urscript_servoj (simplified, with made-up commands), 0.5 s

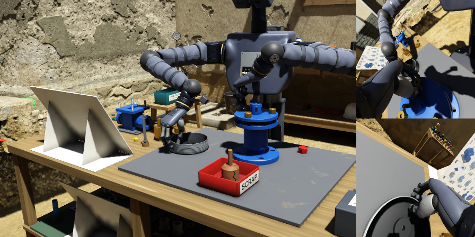R joints 90 34 -105 101 -130 81 -76, 589 -159 47, 0 1 -100, 88 -47 0, 22, tips 15 29 124, 24 65 125, 6 65 125, -10 40 66, -22 39 60. L joints 89 41 -78 95 119 -78 -53, 485 96 192, 0 0 -100, 28 96 0, 21, tips 16 -29 125, 23 -64 126, 6 -65 125, -10 -42 56, -22 -42 51. Torso joints 677. Camera 1776 532 536, -84 -47 -27, -48 88 -5
right: servoj([1.5685, 0.5912, -1.8337, 1.7597, -2.2763, 1.4153, -1.3334])
right: rq_move(197)
right: set_thumb([0.015, 0.029, 0.124])
right: set_index([0.024, 0.065, 0.125])
right: set_middle([0.006, 0.065, 0.125])
right: set_ring([-0.010, 0.040, 0.066])
right: set_little([-0.022, 0.039, 0.060])
left: servoj([1.5549, 0.7166, -1.3675, 1.6573, 2.0850, -1.3585, -0.9249])
left: rq_move(199)
left: set_thumb([0.016, -0.029, 0.125])
left: set_index([0.023, -0.064, 0.126])
left: set_middle([0.006, -0.065, 0.125])
left: set_ring([-0.010, -0.042, 0.056])
left: set_little([-0.022, -0.042, 0.051])
set_torso([0.677])

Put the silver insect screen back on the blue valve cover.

right: servoj([1.5473, 0.5855, -1.8442, 1.7477, -2.2980, 1.3991, -1.3219])
right: rq_move(209)
right: set_thumb([0.015, 0.033, 0.124])
right: set_index([0.024, 0.061, 0.125])
right: set_middle([0.006, 0.061, 0.125])
right: set_ring([-0.010, 0.040, 0.065])
right: set_little([-0.021, 0.039, 0.060])
left: servoj([1.5542, 0.7159, -1.3675, 1.6557, 2.0856, -1.3594, -0.9262])
left: rq_move(163)
left: set_thumb([0.015, -0.022, 0.125])
left: set_index([0.024, -0.071, 0.126])
left: set_middle([0.007, -0.072, 0.125])
left: set_ring([-0.010, -0.040, 0.061])
left: set_little([-0.022, -0.040, 0.057])
